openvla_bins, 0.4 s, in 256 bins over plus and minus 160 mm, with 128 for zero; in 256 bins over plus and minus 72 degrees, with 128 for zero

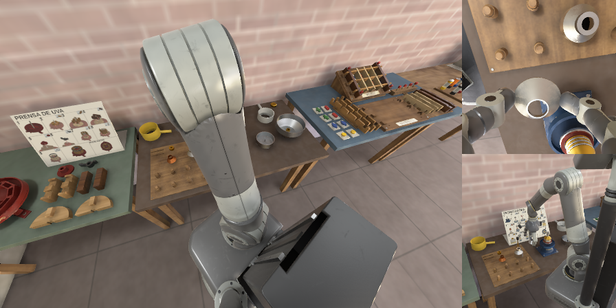R -137 -40 785, -1 57 82, -10 -82 57, 50, tips 0 -40 176, 30 96 176, 0 34 178, -30 95 177. Base. Camera 792, 0 -59 -80

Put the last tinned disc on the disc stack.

187 83 144 128 114 109 59 128 128 128 128 128 128 128 128 128 128 128 128 128 128 128
